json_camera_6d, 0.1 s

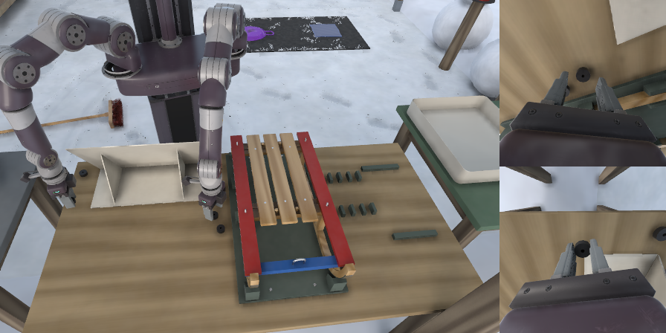R -628 119 1125, -4 67 74, -29 -72 64, 29. L -127 154 1134, -3 67 74, 45 -65 61, 53. Base. Camera 994, 3 -67 -74
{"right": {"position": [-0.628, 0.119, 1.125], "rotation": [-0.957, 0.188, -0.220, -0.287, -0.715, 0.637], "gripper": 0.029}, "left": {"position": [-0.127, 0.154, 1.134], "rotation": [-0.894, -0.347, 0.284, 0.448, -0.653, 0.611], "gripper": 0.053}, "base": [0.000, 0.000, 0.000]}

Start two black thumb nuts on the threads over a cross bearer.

{"right": {"position": [-0.624, 0.101, 1.076], "rotation": [-0.922, 0.263, -0.285, -0.386, -0.692, 0.610], "gripper": 0.019}, "left": {"position": [-0.127, 0.154, 1.134], "rotation": [-0.894, -0.348, 0.284, 0.448, -0.652, 0.611], "gripper": 0.053}, "base": [0.000, 0.000, 0.000]}
